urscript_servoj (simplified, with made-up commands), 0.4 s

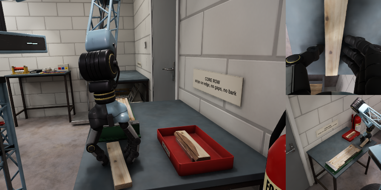R joints -28 70 -40 115 -81 -39 63, 626 -46 28, 10 5 -99, 85 52 11, 50, tips 0 -37 176, 30 36 178, 0 36 178, -30 36 178. Torso joints 710. Camera 855 -524 336, -27 94 -22, 96 27 -3
servoj([-0.4830, 1.2156, -0.6896, 2.0096, -1.4156, -0.6775, 1.1045])
rq_move(171)
set_thumb([0.000, -0.037, 0.176])
set_index([0.030, 0.036, 0.178])
set_middle([0.000, 0.036, 0.178])
set_ring([-0.030, 0.036, 0.178])
set_torso([0.710])

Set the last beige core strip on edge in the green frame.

servoj([-0.4794, 1.2172, -0.6885, 2.0110, -1.4072, -0.6790, 1.0932])
rq_move(207)
set_thumb([0.000, -0.026, 0.176])
set_index([0.030, 0.024, 0.178])
set_middle([0.000, 0.024, 0.178])
set_ring([-0.030, 0.023, 0.178])
